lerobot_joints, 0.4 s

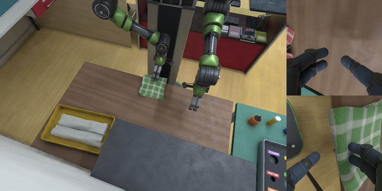R joints -95 -16 79 1 -63 97, 146 -1 -2, 63 -3 -78, 78 -4 63, 46, tips 0 -33 146, 12 31 147, -12 31 146. L joints 4 -22 104 -1 -97 -5, 330 237 92, 40 -1 -91, -91 1 -40, 21, tips 0 20 145, 12 -18 146, -12 -18 147. Torso joints 833. Base. Camera 763 120 902, -45 -16 -88, -29 96 -2
{"right_j1.pos": -95.2, "right_j2.pos": -15.8, "right_j3.pos": 79.0, "right_j4.pos": 1.0, "right_j5.pos": -62.7, "right_j6.pos": 97.5, "right_grip.pos": 37, "right_thumb_x.pos": 0.0, "right_thumb_y.pos": -32.5, "right_thumb_z.pos": 145.7, "right_index_x.pos": 11.5, "right_index_y.pos": 30.7, "right_index_z.pos": 146.5, "right_middle_x.pos": -11.5, "right_middle_y.pos": 31.2, "right_middle_z.pos": 146.0, "left_j1.pos": 4.3, "left_j2.pos": -22.5, "left_j3.pos": 103.8, "left_j4.pos": -1.3, "left_j5.pos": -97.4, "left_j6.pos": -5.0, "left_grip.pos": 16, "left_thumb_x.pos": 0.0, "left_thumb_y.pos": 19.6, "left_thumb_z.pos": 145.5, "left_index_x.pos": 11.5, "left_index_y.pos": -18.0, "left_index_z.pos": 146.2, "left_middle_x.pos": -11.5, "left_middle_y.pos": -18.3, "left_middle_z.pos": 146.6, "t1.pos": 832.7, "forward.pos": 0.0, "left.pos": 0.0, "turn_left.pos": 0.0}

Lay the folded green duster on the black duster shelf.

{"right_j1.pos": -92.8, "right_j2.pos": -16.8, "right_j3.pos": 81.6, "right_j4.pos": 1.4, "right_j5.pos": -65.1, "right_j6.pos": 94.5, "right_grip.pos": 40, "right_thumb_x.pos": 0.0, "right_thumb_y.pos": -34.8, "right_thumb_z.pos": 145.7, "right_index_x.pos": 11.5, "right_index_y.pos": 33.8, "right_index_z.pos": 146.5, "right_middle_x.pos": -11.5, "right_middle_y.pos": 33.7, "right_middle_z.pos": 146.7, "left_j1.pos": 4.3, "left_j2.pos": -22.5, "left_j3.pos": 103.8, "left_j4.pos": -1.3, "left_j5.pos": -97.4, "left_j6.pos": -5.0, "left_grip.pos": 16, "left_thumb_x.pos": 0.0, "left_thumb_y.pos": 19.5, "left_thumb_z.pos": 145.5, "left_index_x.pos": 11.5, "left_index_y.pos": -18.8, "left_index_z.pos": 146.3, "left_middle_x.pos": -11.5, "left_middle_y.pos": -18.2, "left_middle_z.pos": 146.7, "t1.pos": 832.8, "forward.pos": 0.0, "left.pos": 0.0, "turn_left.pos": 0.0}
